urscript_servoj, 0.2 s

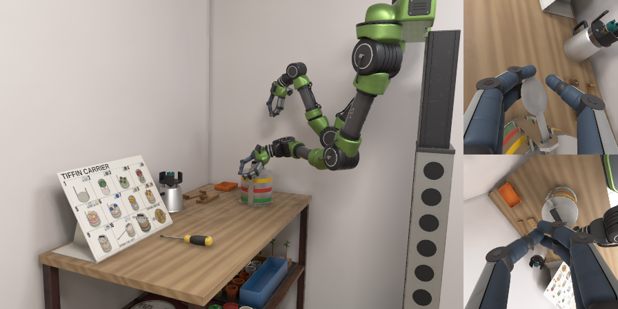R joints -5 27 129 -20 -104 -162, 581 -221 1242, 26 0 -97, -87 43 -23, 0, tips 0 -5 145, 12 4 146, -12 5 146. L joints -40 17 78 -69 -58 -149, 626 18 984, 48 59 -65, 88 -30 37, 13, tips 0 15 146, 12 -15 147, -12 -15 147. Torso joints 718. Base. Camera -40 1642 1342, 40 -90 -15, -91 -41 2
servoj([-0.0824, 0.4778, 2.2473, -0.3575, -1.8133, -2.8229]) # right
rq_move(255) # right
set_thumb([0.000, -0.005, 0.145]) # right
set_index([0.012, 0.004, 0.146]) # right
set_middle([-0.012, 0.005, 0.146]) # right
servoj([-0.6965, 0.2907, 1.3677, -1.2065, -1.0182, -2.6028]) # left
rq_move(229) # left
set_thumb([0.000, 0.015, 0.146]) # left
set_index([0.012, -0.015, 0.147]) # left
set_middle([-0.012, -0.015, 0.147]) # left
set_torso([0.718])
set_base([0.000, 0.000, 0.0000])

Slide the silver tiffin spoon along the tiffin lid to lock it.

set_thumb([0.000, -0.003, 0.144]) # right
set_index([0.012, 0.002, 0.146]) # right
set_middle([-0.012, 0.003, 0.145]) # right
servoj([-0.7193, 0.3200, 1.3262, -1.2203, -1.0354, -2.5801]) # left
set_thumb([0.000, 0.015, 0.145]) # left
set_index([0.012, -0.014, 0.146]) # left
set_middle([-0.012, -0.014, 0.146]) # left
